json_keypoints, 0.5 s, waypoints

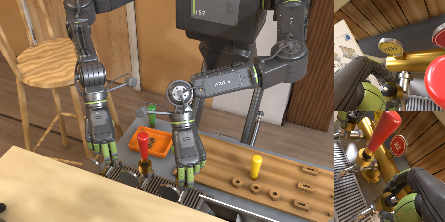R 627 -109 151, -1 0 -100, 81 59 -1, 29, tips 14 25 124, 24 69 125, 6 70 125, -10 41 62, -21 40 56. L 626 110 152, 0 0 -100, -80 -59 0, 29, tips 17 -25 124, 24 -69 125, 6 -70 125, -10 -40 61, -21 -39 56. Base. Camera 1284 384 985, -69 -33 -65, -42 91 -2
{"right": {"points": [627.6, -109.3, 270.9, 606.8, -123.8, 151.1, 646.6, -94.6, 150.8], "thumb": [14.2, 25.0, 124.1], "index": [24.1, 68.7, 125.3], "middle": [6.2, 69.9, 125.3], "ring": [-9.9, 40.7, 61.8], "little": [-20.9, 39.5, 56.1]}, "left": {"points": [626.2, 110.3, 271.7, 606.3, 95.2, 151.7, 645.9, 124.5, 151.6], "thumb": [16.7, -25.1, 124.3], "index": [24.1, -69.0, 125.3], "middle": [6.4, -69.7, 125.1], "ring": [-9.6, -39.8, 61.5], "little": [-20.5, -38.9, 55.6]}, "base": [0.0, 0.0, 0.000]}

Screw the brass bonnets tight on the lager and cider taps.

{"right": {"points": [627.1, -109.0, 271.6, 609.1, -106.0, 151.8, 643.4, -111.5, 151.5], "thumb": [18.0, 52.8, 114.5], "index": [21.7, 53.3, 120.5], "middle": [5.9, 54.0, 119.5], "ring": [-9.8, 41.6, 57.3], "little": [-21.0, 40.6, 53.5]}, "left": {"points": [627.5, 111.3, 271.8, 610.0, 113.2, 151.9, 643.9, 108.2, 151.8], "thumb": [18.0, -55.4, 113.7], "index": [21.8, -52.9, 121.2], "middle": [5.9, -55.3, 120.0], "ring": [-9.6, -39.8, 58.5], "little": [-21.0, -40.0, 52.3]}, "base": [0.0, 0.1, 0.000]}
